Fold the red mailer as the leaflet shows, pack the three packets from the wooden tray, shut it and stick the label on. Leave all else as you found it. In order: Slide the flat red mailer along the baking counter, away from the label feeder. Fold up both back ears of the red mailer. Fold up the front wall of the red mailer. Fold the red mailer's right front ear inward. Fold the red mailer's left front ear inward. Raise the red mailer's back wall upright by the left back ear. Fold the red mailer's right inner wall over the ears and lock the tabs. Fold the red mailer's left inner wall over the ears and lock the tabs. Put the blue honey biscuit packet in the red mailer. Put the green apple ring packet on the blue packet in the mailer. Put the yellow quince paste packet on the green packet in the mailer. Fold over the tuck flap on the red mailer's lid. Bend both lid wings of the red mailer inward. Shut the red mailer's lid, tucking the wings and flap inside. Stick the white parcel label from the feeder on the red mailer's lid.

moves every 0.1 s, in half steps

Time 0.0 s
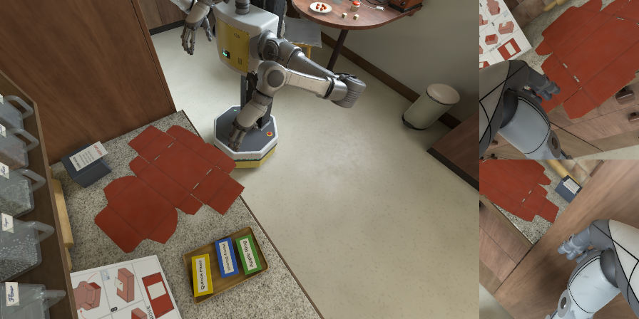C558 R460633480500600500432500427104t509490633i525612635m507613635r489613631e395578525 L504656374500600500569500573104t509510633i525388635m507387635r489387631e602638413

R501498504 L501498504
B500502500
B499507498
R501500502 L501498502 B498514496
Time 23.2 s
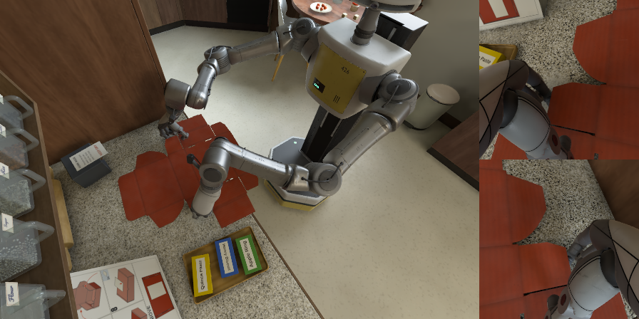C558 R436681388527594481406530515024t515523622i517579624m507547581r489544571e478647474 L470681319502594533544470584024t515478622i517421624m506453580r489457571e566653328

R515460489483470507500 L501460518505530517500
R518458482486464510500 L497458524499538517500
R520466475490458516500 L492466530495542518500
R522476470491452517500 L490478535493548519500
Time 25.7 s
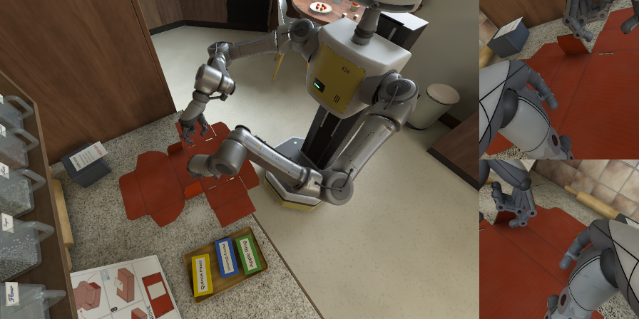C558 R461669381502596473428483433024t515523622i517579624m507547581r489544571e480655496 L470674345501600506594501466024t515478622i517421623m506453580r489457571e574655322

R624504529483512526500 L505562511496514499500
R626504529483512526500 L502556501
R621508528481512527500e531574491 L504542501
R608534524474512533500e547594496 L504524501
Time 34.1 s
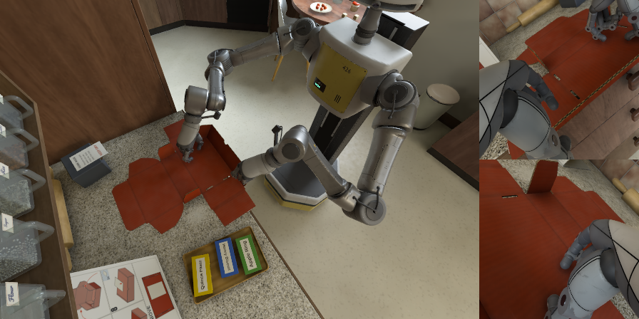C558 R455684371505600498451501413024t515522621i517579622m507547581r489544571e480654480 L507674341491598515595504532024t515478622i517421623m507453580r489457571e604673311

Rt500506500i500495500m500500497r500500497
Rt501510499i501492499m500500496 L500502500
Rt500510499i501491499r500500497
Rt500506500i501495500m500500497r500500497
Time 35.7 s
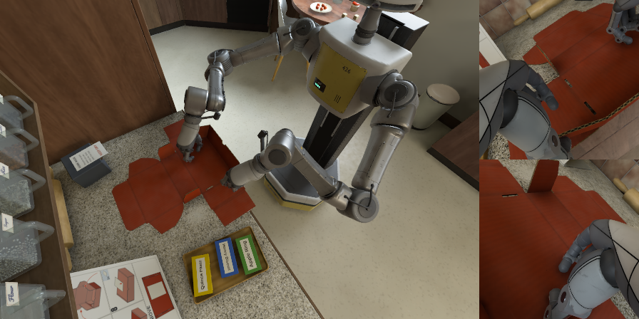C558 R455685371505600498451501413014t516529620i518571620m507547577r489544569e480655479 L496674336491598515591502541025t515479622i517421623m507453580r489457571e598671313

Rm500500501 L431498494497510503500
Rm500500501 L425498514495530506500
L421494534495548510500t500498500
Rm500500501 L426494554495554510500
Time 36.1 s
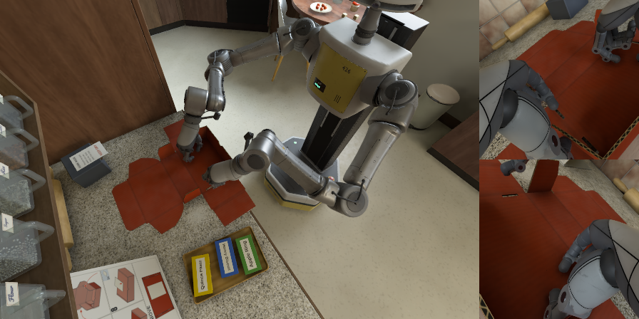C558 R455685371505600498451501413014t516529619i518571620m507547578r489544570e480655479 L481674340491599515598506517025t515479622i517421623m507453580r489457571e588666316

L436496565495552510500
L461496570496536507500
L496498568499514504500t501497500
L522498565501496502500
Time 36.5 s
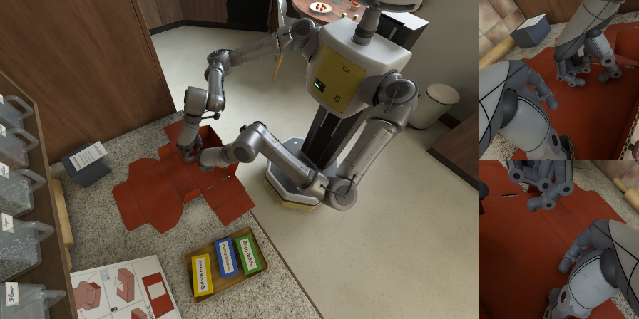C558 R455685371506600498451501413014t516529619i518571620m507547579r489544570e480655479 L475673354491599514599510497024t515477622i517421623m507453580r489457571e580664320

L531500562502490499500t500498501
L528506550504484499500
L525520528503474497500
L522510510503470497500
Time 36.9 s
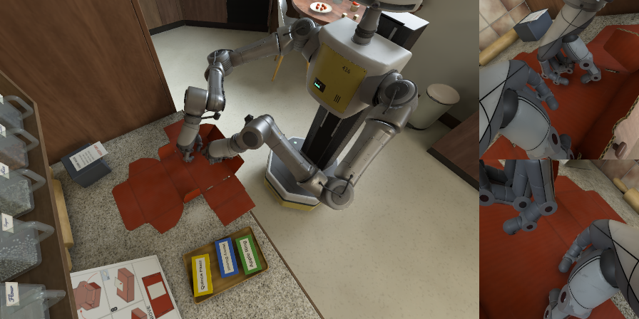C558 R455685371506600498451501413014t516529619i518571620m507547579r489544570e480655479 L481676362490598514599509511022t515476623i517421623m507453580r489457571e581670323

L519480507501476504500t500501499
L517454509498482509500
L518444511497486511500
L532460515496484516500t500501500
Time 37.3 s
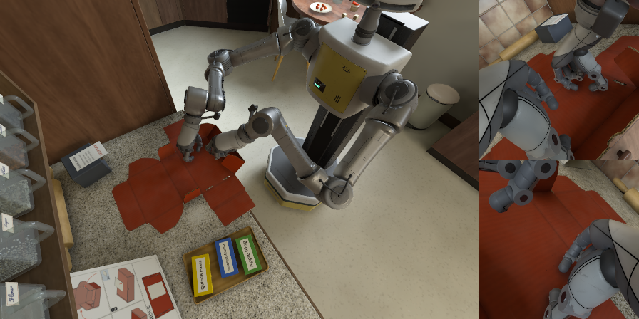C558 R455685371506600498451501413014t516529619i518571620m507547579r489544570e480655479 L484666364481597512596516524023t515477622i517421623m507453580r489457571e580670324

L558492526495478525500t500501500e532540501
L557530531494476529500
L529562527492484530500
L491556511
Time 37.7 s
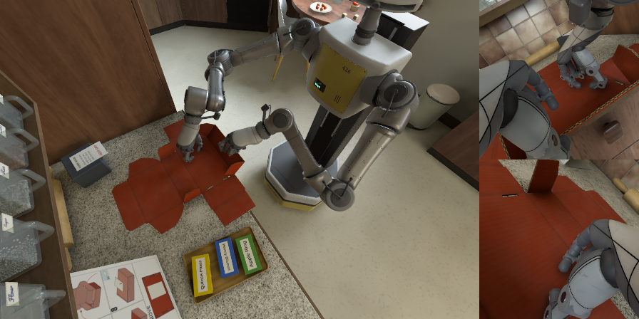C558 R455685371506600498451501413014t516529619i518571620m507547579r489544570e480655479 L492673369461592504587535535024t515477622i517421623m507453580r489457571e588682326

L466516491502502493500
L453480475506504479500
L448468468506506477500
L458470473506504484500
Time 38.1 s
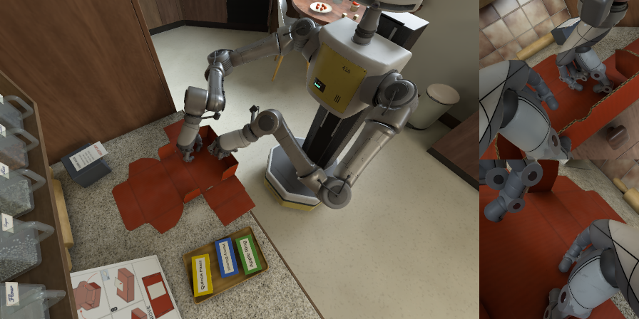C558 R455685371506600498451501413014t516529619i518571620m507547579r489544570e480655479 L484671365471596507591525534025t515478622i517421623m507453580r489457571e582676326

L479474485505502488500
L496470493504508486500
L500460492502518480500e478442484
R509520503502502499500 L491456476497534482500t501498500
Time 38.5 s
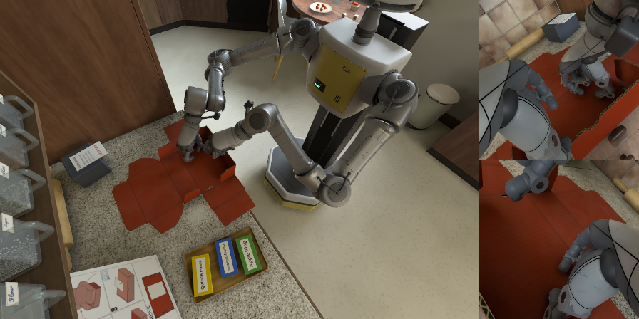C558 R455685371506600498451501413014t516529619i518571620m507547579r489544570e480655479 L481664362485598512596511526025t515478622i517421623m507453580r489457571e577667324

R521520508502506499500 L478466454486552488500
R533520511502506499500 L468480436480564496500
R535520512504506499500 L461488426475568501500
R528510510504506499500 L455496420475568506500
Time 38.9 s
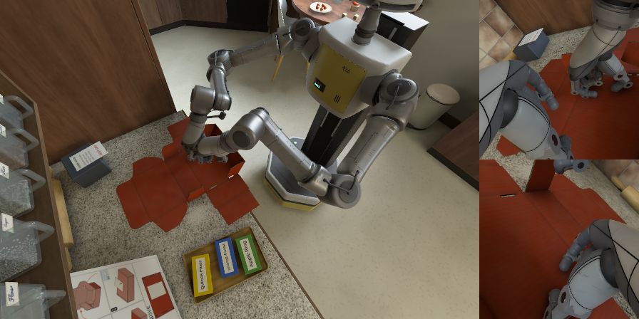C558 R460685373505600497447500415016t516528620i518574620m507547579r489544570e480656481 L474660349492600501598508479024t515477622i517421623m507453580r489457571e577653318

R517492507 L447504414476566505500
R516478497501492498500i499504503 L439512410478566504500
R526468482498476494500 L437514410476564505500
R532470474496468495500t500499500m500500501r500500502 L447512422479556506500
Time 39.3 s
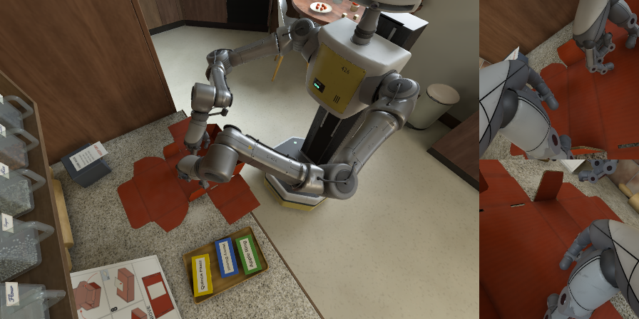C558 R464680371508600498455502410023t515524622i517578624m507547579r489544570e479654481 L461662330488599491577503437024t515477622i517421623m507453580r489457571e570641320

R530484476496470495500 L461508439485544505500
R523496485499480496500m500500501 L476506461489530503500
R511498495499490498500 L491502484
hold
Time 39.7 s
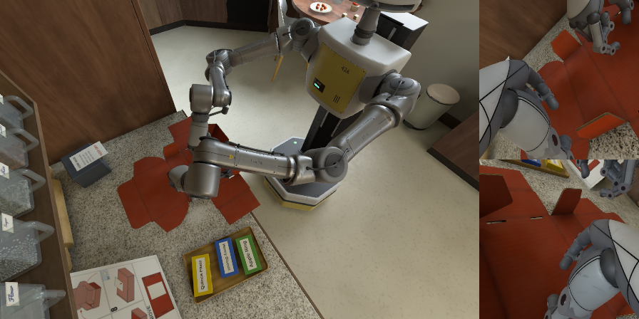C558 R468680368510599498467502406024t515523622i517578624m507547580r489544572e479653478 L456663323484598487565500424024t515477622i517421623m507453580r489457571e561632328

hold
hold
hold
L504500501
L507500502
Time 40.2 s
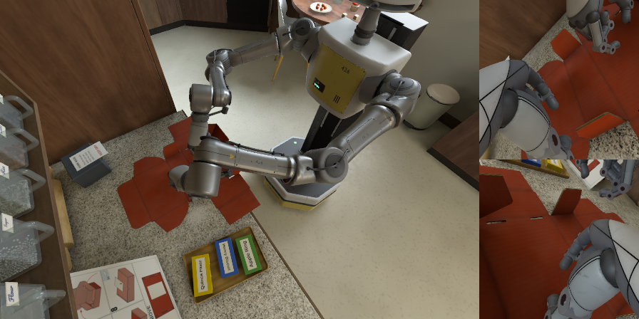C558 R467680368510599498467501406024t515523622i517578624m507547580r489544572e479653478 L456663323484598487565500424024t515477622i517421623m507453580r489457571e561632328

hold
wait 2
Ri500501500
Rt499497503i499505504
Rt497489510i498515511
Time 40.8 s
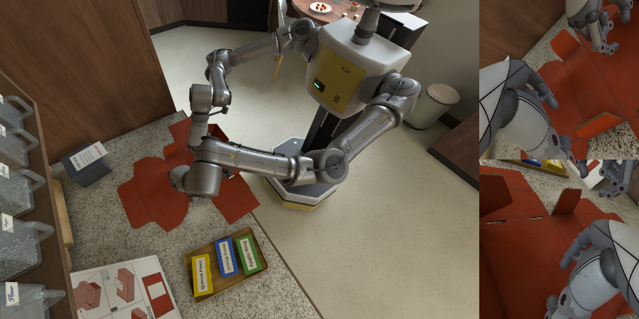C558 R467680368510599498467501406026t515522623i517580625m507547580r489544572e479653478 L457663323484598487565500424024t515477622i517421623m507453580r489457571e562632328

Rt495477512i499525511
Rt495474507i501525505
Rt497480501i502513500
Ri501506499
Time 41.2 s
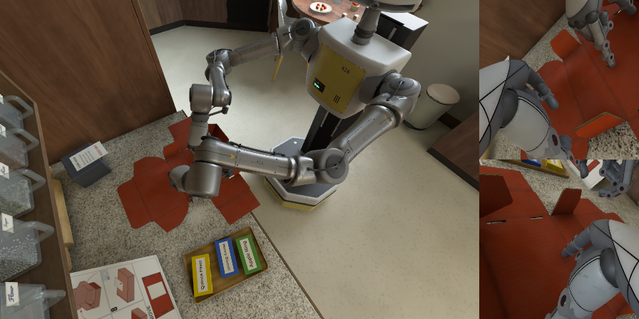C558 R468680368510599498467501406070t509492634i516610635m507547580r489544572e479653478 L457663323484598487565500424024t515477622i517421623m507453580r489457571e562632328

hold
hold
Rt501503500i500498500 L509514495500494500500t500499500i500501500
R501498504500498500500t501506501i500495501 L514530492500490500500t501495500i501505500
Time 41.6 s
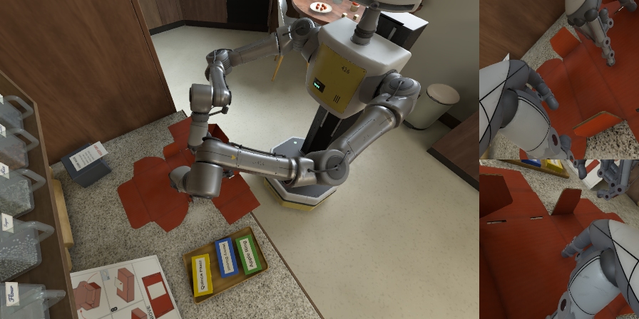C558 R468680368510599498467501406068t509493634i517608636m507547580r489544572e479653478 L457665322485598486567500426023t515476622i517422623m507453580r489457571e562633327

Rt502508500i500493500 L512540492500492500500
R501500504t502509500i500494499 L508540498t501495500i501504500
R501500504500498500500t502510500i500494499 L503542503t501495500i500504500
R501498504t502510500i500493499 L503538503t501495500i500504500
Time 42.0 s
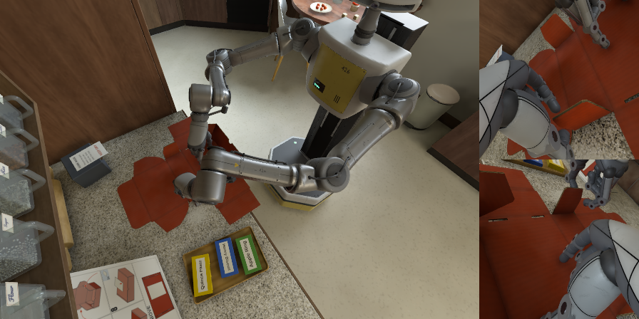C558 R467680369510599498469502405052t511505634i517598636m507547580r489544572e479653479 L458674321485598486569500427013t516470622i518428623m507453580r489457571e565640325

R501496504500498500500t501505500i500492500 L502524501t501495500i500504500
R501498504500498500500t501504500i500495500 Lt501495500i501504500
R502498506500498500500t501504500i500495500 L504498501t501495500i501504500
R502498506500498500500t500505500i500495500r500500499 Lt501495500i500504500
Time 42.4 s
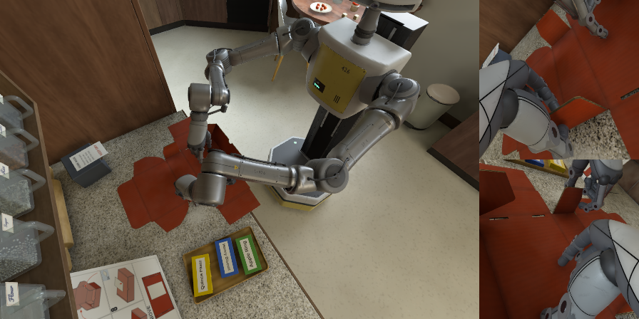C558 R467680369510599498470502405041t512511634i517590635m507547580r489544572e479653479 L458676321485598486569500427004t517463622i519433623m507453580r489457571e565642326

R503498503500498500500t500500501i500499500 Lt501496500i500504500
R503498503500498500500t500501500i500498500 Lt501495500i500504500
R501498504500498500500i500501500 Lt501496500i501504500
R501500504500498500500r500500501 Lt501496500i501504500
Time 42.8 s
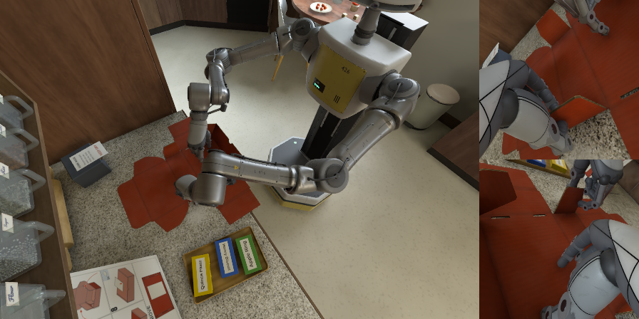C558 R467680370511599499471502404039t512513634i517589635m507547580r489544571e479653480 L458676321485598486569500427000t518458622i519438624m507453580r489457571e565642325

R502508501 Lt500501500i500505500
R502518501 Li500504500
R502522501 L506492506495500506500t500499500i500500499
R502530501i499500500 L512484511491500511500t501492498i501504498m500500499r500500499
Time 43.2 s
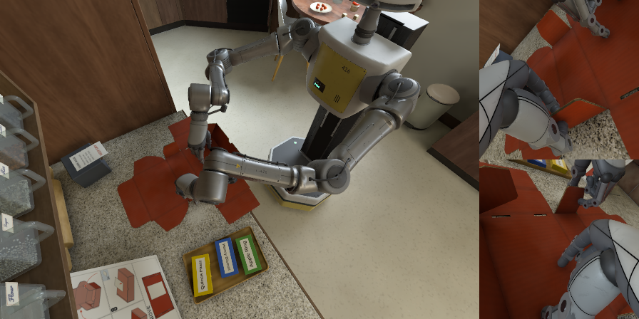C558 R467681370510599497472500404039t512513634i517589635m507547580r489544572e479654481 L458676322484597485569500427000t518459623i519441624m507453580r489457571e566642325

R502530501t500499500 L522480516486498517500t501487496i501509495m500500496r500500497
L529476520482498522500t501488495i501510495
Ri499501501 L537478524481498527500t501491496i502509495m500500497r500500497
R501530504t500501501 L542480529481496527500t501490495i502510494m500500497r500500497
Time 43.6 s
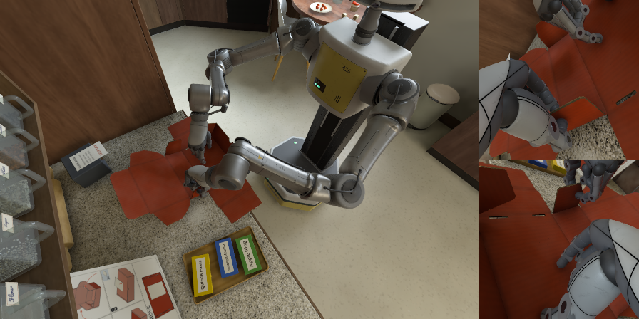C558 R467681370510599497473500404040t512510634i518586635m507547580r489544572e479654480 L465671326468590471570502429000t519456622i519441623m507453576r489456567e577650317

Rt500502501i498503501 L541488533487490521500t501489494i503512493m500500497r500500497
Rt500503501i497505501 L541496538496484514500t501488494m500500497r500499497
Rt501504500i497506500 L536504537503480511500t501487494i502513493m500500497r500499497
Rt500502500i498500500r500500499 L533514534505480511500t501487495m500500497r500499497
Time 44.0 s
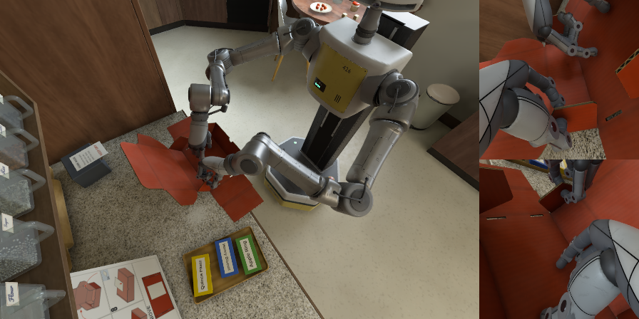C558 R468681370510599497473500404040t512510634i518586636m507547580r489544572e479654480 L472669332461585464578509437000t519455622i527443623m507453572r489455563e587660313

Rt500507499i499494499m500500497r500500497 L525520528504482507500t501487495m500500497r500499497
Rt500512500i499489499 L520522523506486505500
Rt500511500i499491500m500500496r500500497 L512520517505490503500m500499498r500499499
Rt500509500i499494500m500500497r500500497 L508518512502494501500
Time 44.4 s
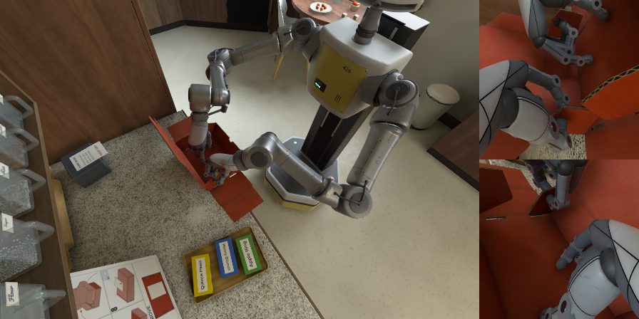C558 R468681369510599497473500404039t512510634i517584635m507547576r489544568e479654480 L476672336461584462583514445000t519456622i528444623m507452569r489454561e591667314

Rt500507500i499497500m500500497r500500497
Rt500504500i499499500m500500497r500501497
Rt500503500i499500500m500500497 Lt504486495i494512493r500499499
Rt500502500i499501500m500500499 Lt504486494i494512492
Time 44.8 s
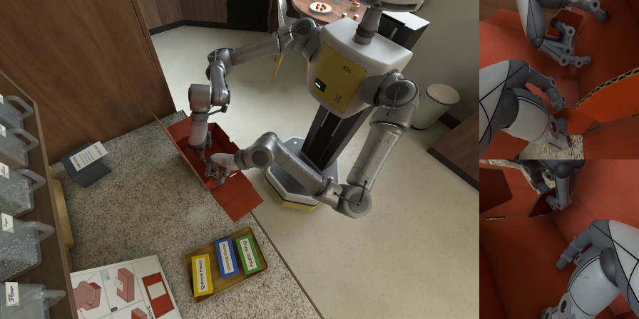C558 R468681370510599497472500404039t512511634i518585635m507547572r489545565e479654480 L477672336461584462583514446000t519455622i522442623m507452568r489453560e591668315

Rt500501500i499502500m500500502r500500501 Lt505487494i497513492
Rm500500503r500499502 Lt505487494i502511494
Rm500500503r500499503 Lt505486494
Rt500500501i499502501m500500502 L498506499500500500500t505482492i502515491r500500501
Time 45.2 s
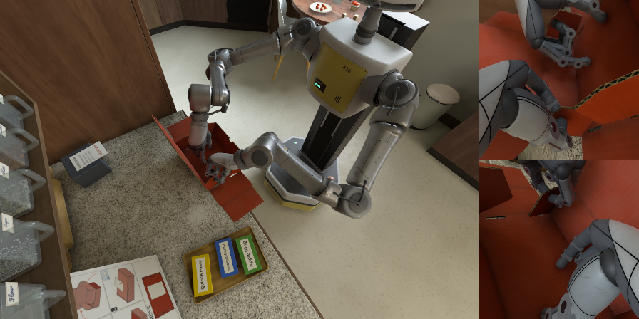C558 R468681370510599498472500404039t512511634i518585635m507547575r489544567e479654480 L477672337461584462583514446000t519456622i520442623m507452568r489453560e591668315

R499530504501504498500m500500502r500500502 L498508499499502502500t506475487i504522485
R501528504501508498500m500500502 L498512499496506507500t506475487i504523484
R502528501502512499500t500502500i498500500m500500501 L495514497493510511500t506475487
R504526501502512499500t500506500i499495500m500500498r500500498 L494516494493510511500t506475487
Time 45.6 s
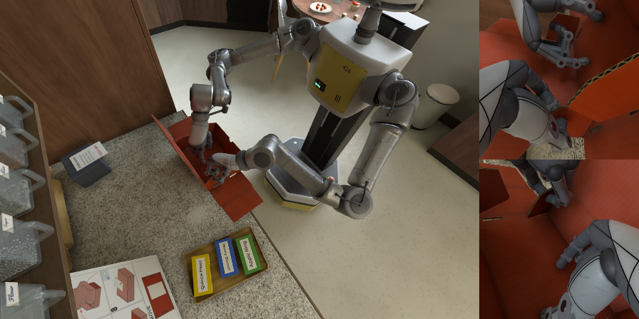C558 R468681369509600497468500405039t512511634i518585635m507547577r489544568e480654480 L476672337454580461579517441000t519456621i520442623m507452568r489453561e593670315

R504526501501512498500t500510499i499492499m500500497r500500497 L494516494495508510500
Rt500508500i499494500m500500497 L494518494496506507500
R502526501t500505500i499497500m500500497r500501497 L494516495497504505500
R502526501502504499500t500503500i500499500m500500497 L494516495
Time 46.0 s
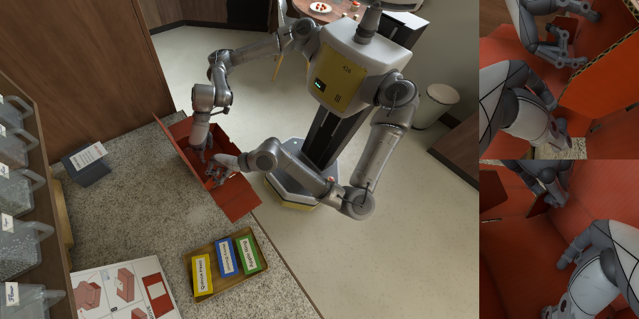C558 R468681369510599496464500407037t512513634i517585635m507547573r489544565e480655479 L476673336449576460576519438000t519456621i520442623m507452568r489453561e595672314

Rt500501500i500501500m500501498
Rm500500501r500500501
Rt499500500i499502500m500500502r500500502
R503524503m500500503 L497514497
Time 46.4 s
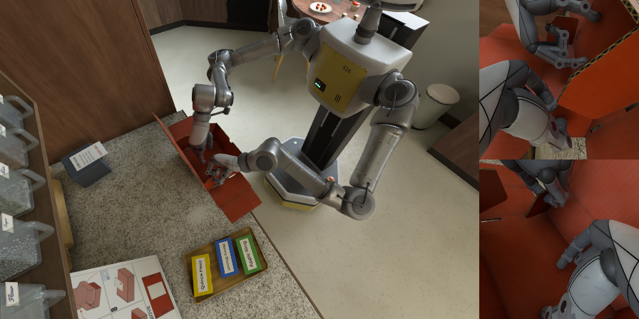C558 R468681369509600497463500407037t512513634i517585635m507547573r489545565e480655479 L476673336448576460576519437000t519456621i520442623m507452568r489453561e596672314

R507522504t499499501i499503501m500500503r500499503 L504514501
R511522507t499498500i499505501m500500505r500499505 L512514505
R516520510i500506501m500500505r500499505 L515512508
R516512510t499497500 L516508510
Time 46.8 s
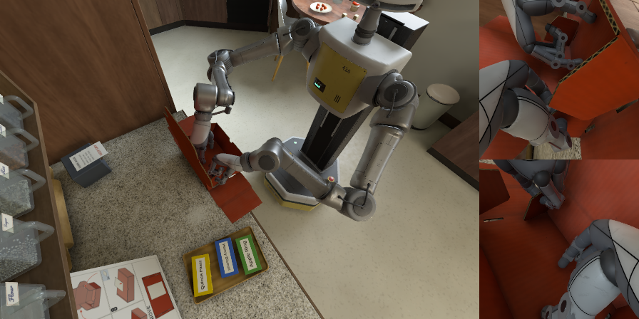C558 R469681370509600496463500407038t513514634i516589635m507547579r489543571e480655480 L478674338448576460576519437000t519456622i520442623m507452568r489453561e597673314

R512486507503500497500i501505500
R507452504t499496500
R501408504499500498500t500499500i500502500
R494390516496502499500i500499500
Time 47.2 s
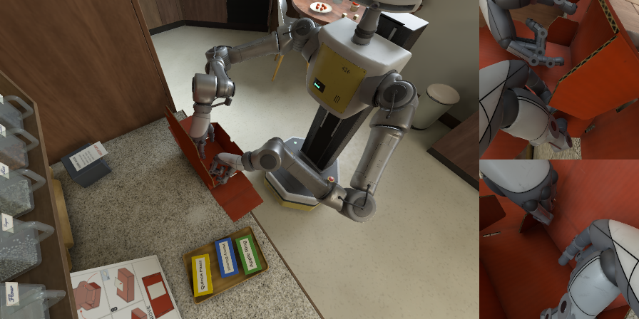C558 R470669371511599496463501407045t512510634i516593635m507547580r489543571e478650480 L479674338448576460576519437000t519456622i520442623m507452568r489453561e598674314

R479402548489506497500
R464430582482508495500 L501504502
R453464608472512492500
R456492618466514491500
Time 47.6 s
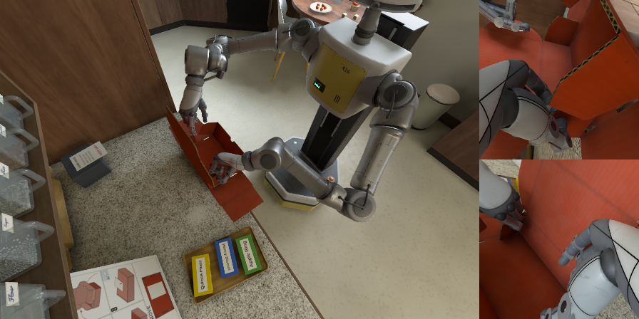C558 R462656388513597480456488411044t512510634i516592635m507547580r489543571e478647496 L479674338448576460576519437000t519456622i520442623m507452568r489453561e598673314

R466522621460516491500e546560659
R476542620457516490500
R482554620455516491500
R484558620455514491500
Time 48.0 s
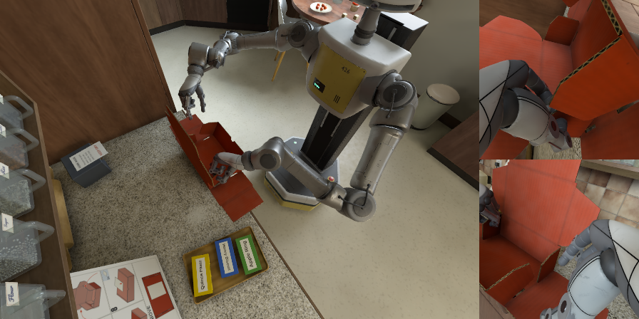C558 R457662408515587454446468422044t512510634i516592635m507547580r489543571e490660529 L479674339448576460576519437000t519456622i520442623m507452568r489453561e598674314

R486560619455514491500
R486558611458516492500
R487548589467514493500e588546570
R491534561475510495500
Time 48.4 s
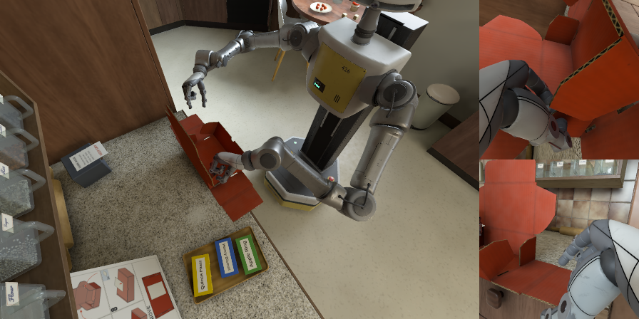C558 R454672430513570429437451440044t512510634i516592635m507547580r489543571e511671551 L479674339448576460576519437000t519456622i520442623m507452568r489453561e598674314

R497518530
hold
hold
hold
hold
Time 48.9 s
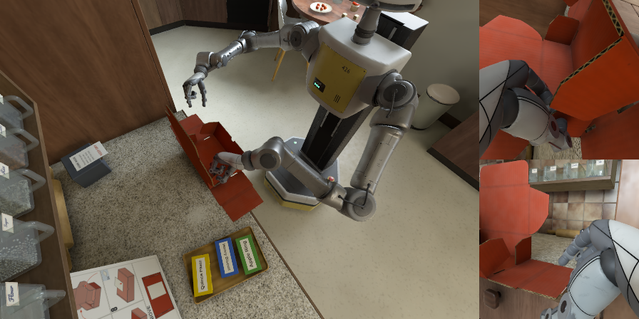C558 R453674434513565426435449444044t512510634i516592635m507547580r489543571e515672554 L479674339448576460576519437000t519455622i520442623m507452568r489453561e598674314

hold
R503498497
hold
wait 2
R497522509495500497500t500497500i500503500
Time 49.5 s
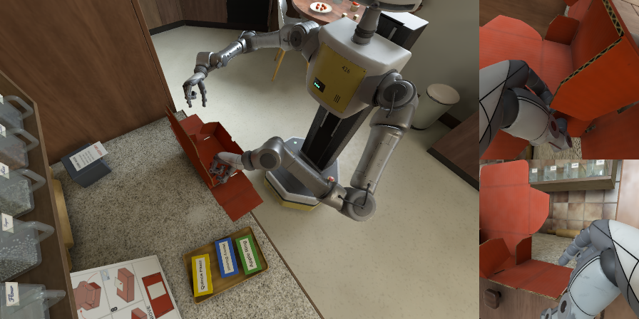C558 R453674433513566426435449444044t512510634i516592635m507547580r489543571e515672554 L479674339448576460576519437000t519455622i520442623m507452568r489453561e598674314

R490544522492500494500t499495500i500505500
R485556527492502494500
R487556525493502496500
R494566508493500496500
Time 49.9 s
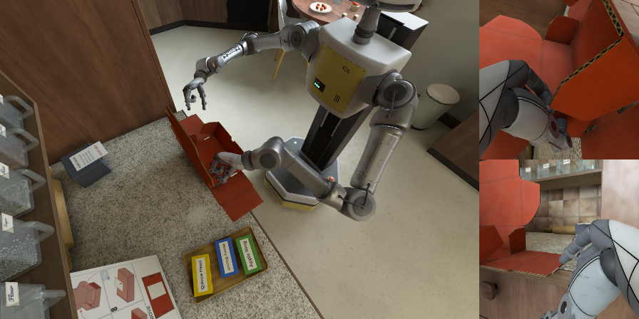C558 R451683437514561422433448447051t511505634i516597635m507547580r489543571e519677554 L479674339448576460576519437000t519455622i520442623m507452568r489453561e598674314

R505570490492500494500
R517546472
R523512466
R522474475
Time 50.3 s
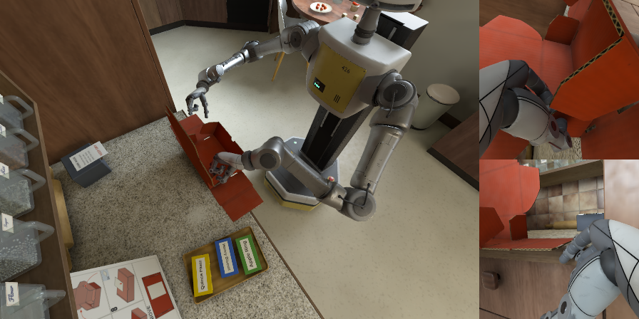C558 R452694434516557420432448449051t511505634i516597635m507547580r489543571e522685550 L479674339448576460576519437000t519455622i520442623m507452568r489453561e598674314

R519448488
R518430490502500501500
R517422480503500503500
R526412463506502505500
